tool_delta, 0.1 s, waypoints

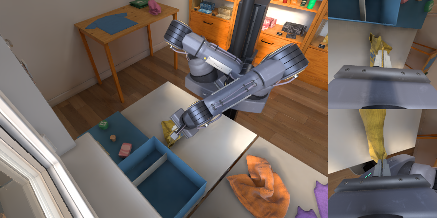R 216 678 718, -36 85 38, -59 -52 61, 3. L 10 677 519, -36 85 37, -59 -52 61, 4. Base. Camera 814, -4 72 69, 100 6 0

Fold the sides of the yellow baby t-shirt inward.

R500490507504500500498 L500490506502499500498 B500500500
